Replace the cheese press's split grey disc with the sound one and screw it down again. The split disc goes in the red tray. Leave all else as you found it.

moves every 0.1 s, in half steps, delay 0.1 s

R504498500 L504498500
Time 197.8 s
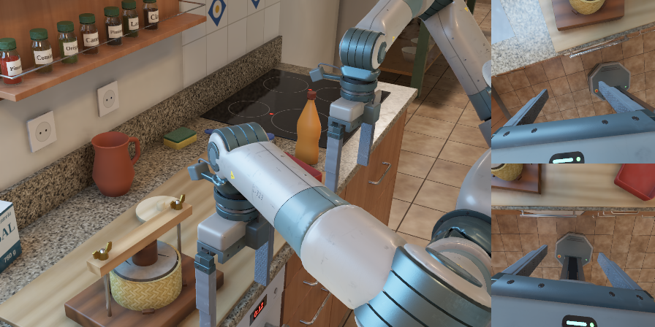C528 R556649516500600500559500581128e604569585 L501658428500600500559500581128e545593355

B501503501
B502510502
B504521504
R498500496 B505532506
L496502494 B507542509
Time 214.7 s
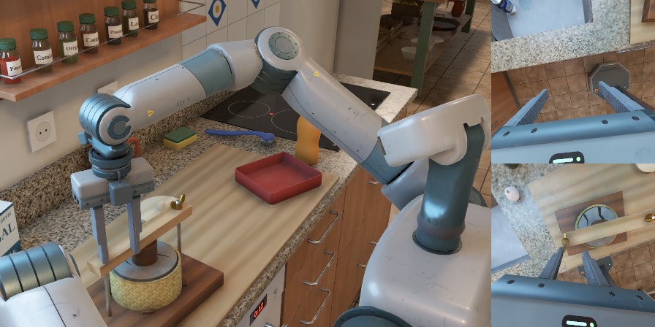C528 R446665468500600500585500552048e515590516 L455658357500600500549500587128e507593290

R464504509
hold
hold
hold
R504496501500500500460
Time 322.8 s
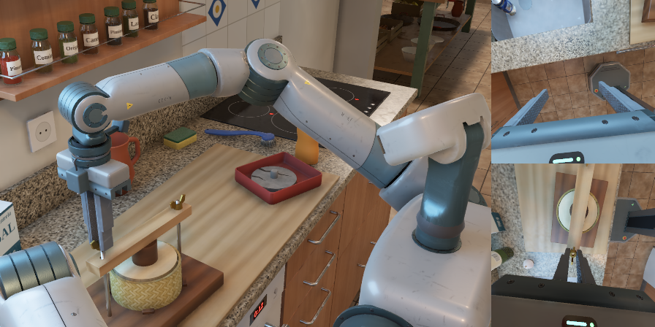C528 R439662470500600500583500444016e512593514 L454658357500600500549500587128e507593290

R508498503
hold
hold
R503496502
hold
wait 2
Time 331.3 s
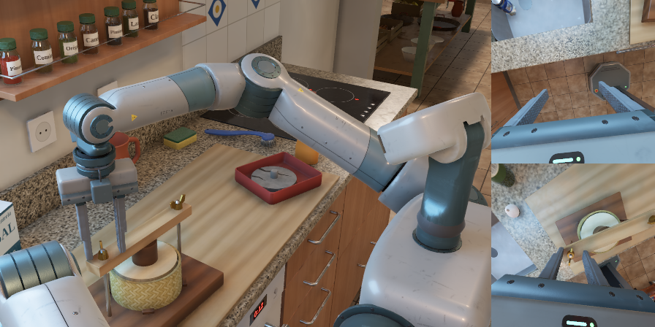C528 R439667470500600501592499540048e509602519 L454658357500600500549500587128e507593290

R503498502
hold
hold
R503498500500500500460
R501498498500500500460
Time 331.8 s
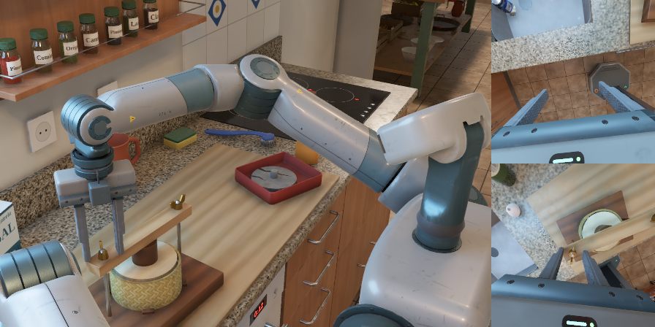C528 R439667470500600500592500539039e509602519 L454658357500600500549500587128e507593290

R503498500500500500461e501498496
Re499498494
R504498501500524500500
R504498501500566500500
R504498501500606500500e506476485
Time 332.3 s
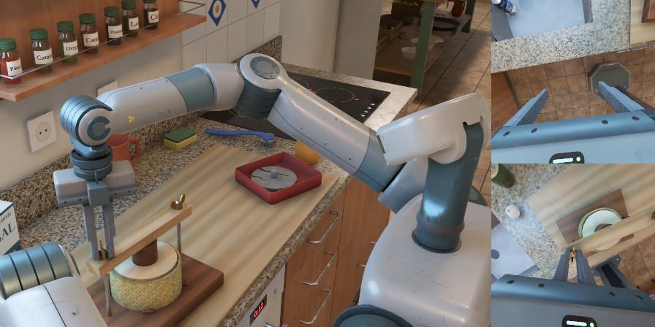C528 R439667470500600500596500527016e509601519 L454658357500600500549500587128e507593290

R504498501500628500500
R504498501500632500500
R503498500500630500500
R503498500500618500500
R502498501500600500500e506476477
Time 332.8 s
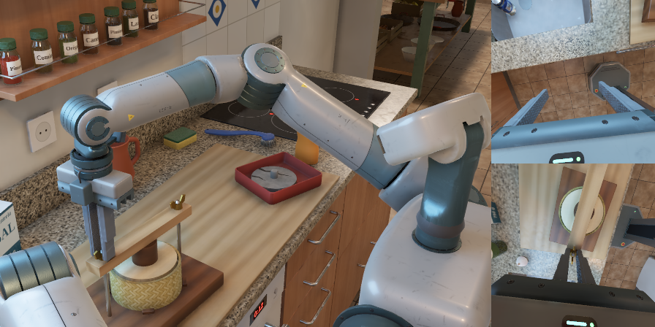C528 R439667470500600500579500439017e511595515 L454658357500600500549500587128e507593290

R503498502502578501500
R503500502502560501500
R503500502502544501500
R504500501500528500500
R504500501500518500500
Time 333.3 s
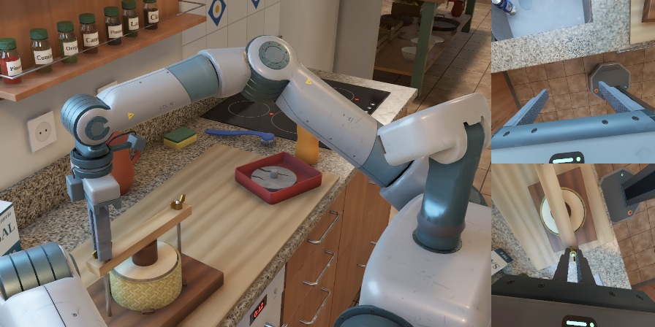C528 R439667470500600500546500411016e513591513 L454658357500600500549500587128e506593290

R504502501500510500500
R504502501500510500500
R504502501500510500500
R503502502500510500500
R504498501500498500500
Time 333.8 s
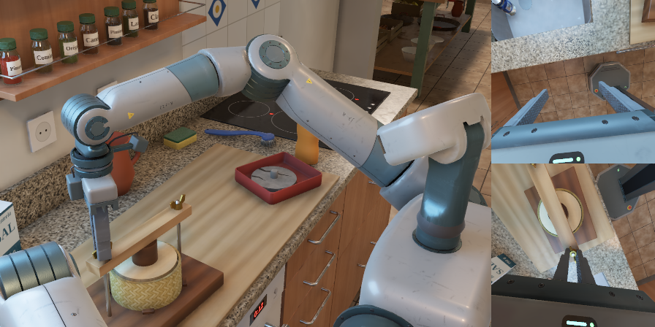C528 R439667470500600500542500409016e513590513 L454658357500600500549500587128e506593290

hold
R504498501500498500500
hold
hold
R504498501500500500540
hold
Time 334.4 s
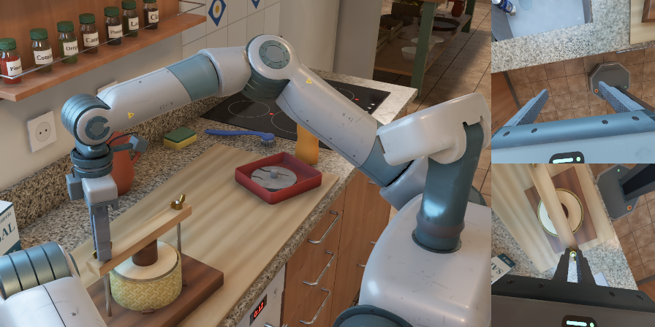C528 R439667470500600500543500410026e513591513 L454658357500600500549500587128e506593290

hold
R502498501
R502494501
R502482501
R506462499500500500534
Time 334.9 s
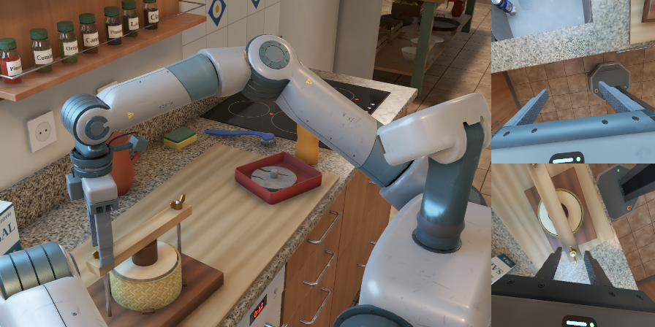C528 R439666470500600500543500410056e513590513 L454658357500600500549500587128e507593290

R512436497
R526416494
R548402488
R568396480
R586398473e556434501
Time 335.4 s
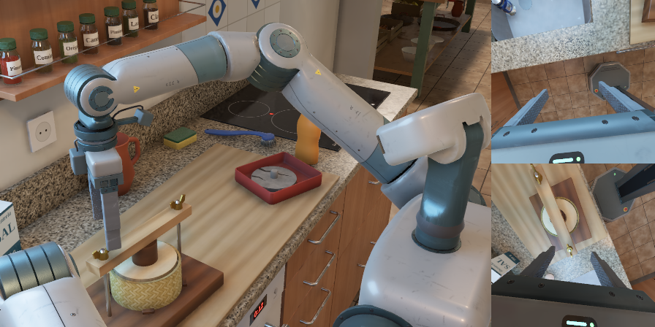C528 R445649468500600500543500410090e519582512 L454658357500600500549500587128e507593290

R594408471e562434503
R595428470e561440504
R589450472
R564482479
R540502489498500499500
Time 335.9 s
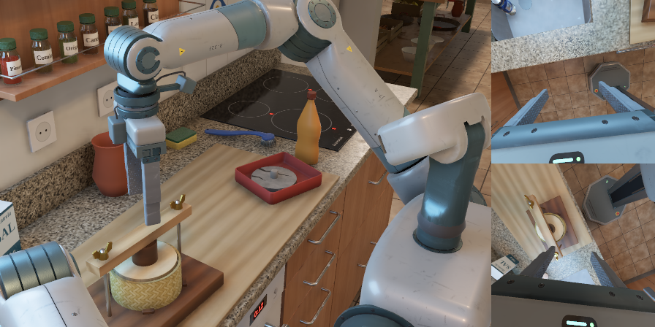C528 R464635461499600501543501410090e532570513 L455658357500600500549500587128e506593290

R518510496
R508506499
hold
hold
hold
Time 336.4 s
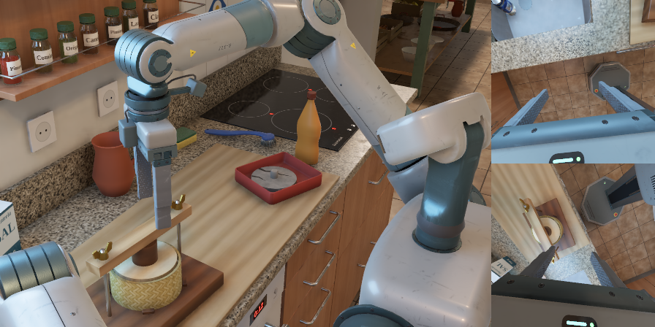C528 R465637461500600500543500410090e532569514 L454658357500600500549500587128e506593290

hold
hold
hold
hold
hold
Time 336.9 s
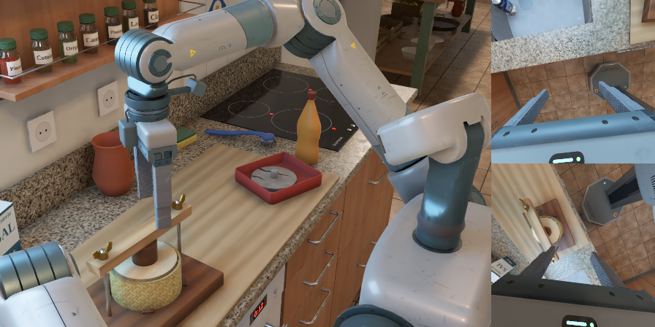C528 R465637461500600500543500410090e532569514 L454658357500600500549500587128e506593290

hold
hold
hold
hold
hold
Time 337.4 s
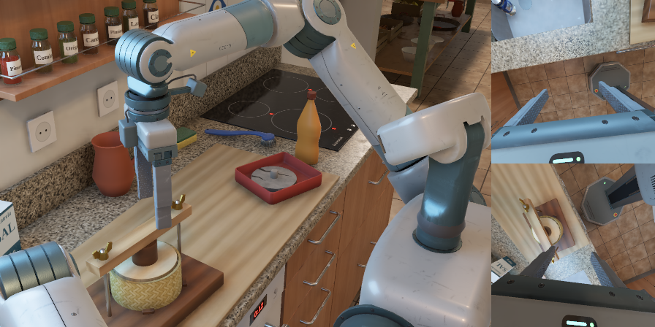C528 R465637461500600500543500410090e532569514 L454658357500600500549500587128e506593290

done
